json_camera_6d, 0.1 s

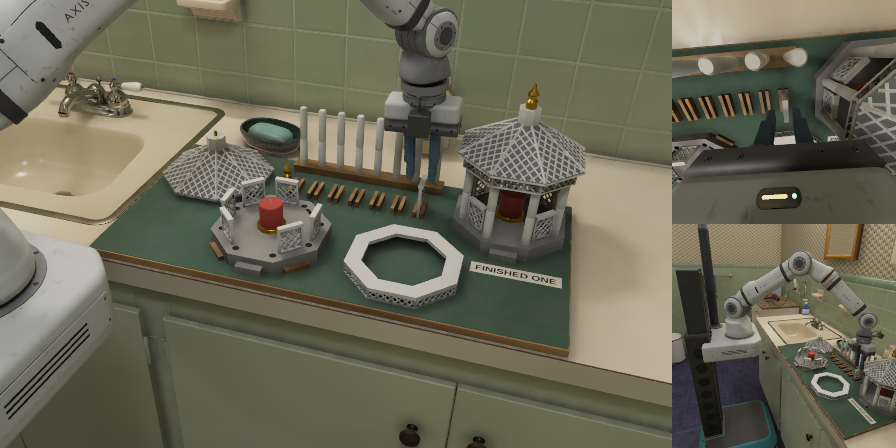R 135 -85 1058, 4 84 54, 96 13 -26, 23. Base. Camera 1413, 2 -83 -56
{"arm": {"position": [0.135, -0.085, 1.058], "rotation": [0.285, -0.531, 0.798, 0.958, 0.127, -0.258], "gripper": 0.023}, "base": [0.000, 0.000, 0.000]}

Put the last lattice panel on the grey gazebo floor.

{"arm": {"position": [0.136, -0.076, 1.065], "rotation": [0.289, -0.531, 0.796, 0.957, 0.130, -0.261], "gripper": 0.023}, "base": [0.000, 0.000, 0.000]}
